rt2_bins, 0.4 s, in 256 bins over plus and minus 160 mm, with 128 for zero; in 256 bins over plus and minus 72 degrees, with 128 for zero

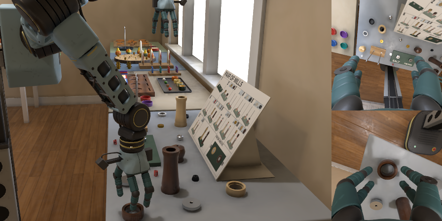R 229 -461 58, 0 0 -100, -14 99 0, 58, tips 19 -37 131, 19 37 131, -19 37 131, -19 -37 131. L 540 75 412, 0 0 -100, 0 -100 0, 112, tips 19 66 131, 19 -66 131, -19 -66 131, -19 66 131. Base. Camera -5 -1210 542, 38 87 -31, 92 -39 1

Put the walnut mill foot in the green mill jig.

0 128 129 121 128 128 128 120 128 128 128 128 128 128 128 128 128 128 128 128 128 128 128 128 128 128 0 128 128 128 128 128 128 128 128 128 128 128 128 128 128 128
